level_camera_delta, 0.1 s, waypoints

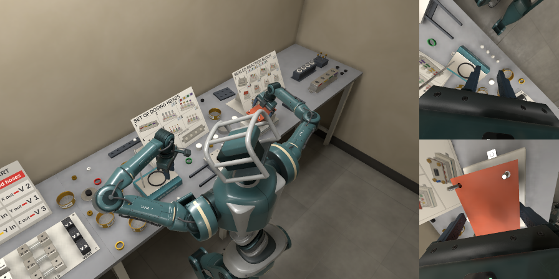R 315 1159 1403, -20 96 21, 65 29 -70, 110. L -169 1003 803, 0 100 1, -30 1 -96, 37. Base. Camera 2094, 0 71 71, 100 0 0

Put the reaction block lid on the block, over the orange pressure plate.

R505485494500500500500 B500500500
